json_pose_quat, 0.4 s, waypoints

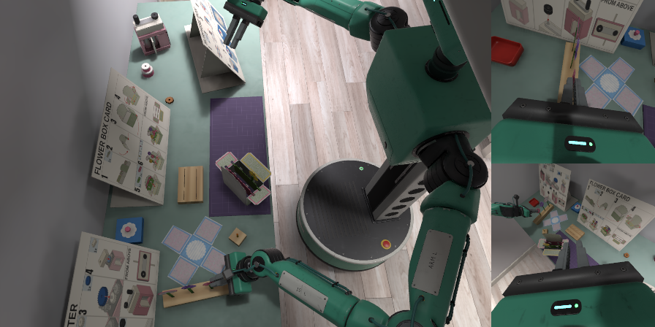R 565 -229 1250, 55 56 -62, 72 -70 0, 13. L 705 366 903, 75 4 -66, 3 -100 -2, 3. Base. Camera 612 540 1989, -4 -45 -89, -99 14 -2
{"right": {"position": [0.565, -0.229, 1.250], "rotation": [0.170, -0.829, -0.350, -0.401], "gripper": 0.013}, "left": {"position": [0.705, 0.366, 0.903], "rotation": [0.017, -0.912, -0.008, -0.410], "gripper": 0.003}, "base": [0.000, 0.000, 0.000]}

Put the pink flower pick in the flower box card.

{"right": {"position": [0.565, -0.230, 1.250]}, "left": {"position": [0.665, 0.260, 1.003], "rotation": [-0.064, -0.900, 0.146, -0.407], "gripper": 0.000}}
